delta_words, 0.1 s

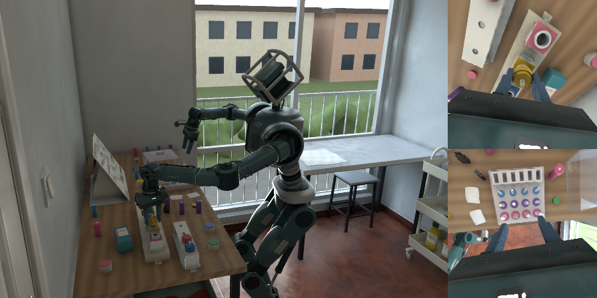R -202 653 1933, -26 96 1, -42 -13 90, 62. L -275 737 1296, 0 100 1, -84 1 -55, 38. Base. Camera 853, 0 32 95, 100 -1 0

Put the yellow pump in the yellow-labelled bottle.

R tipaway 0 L down 10 close 15 B500500500
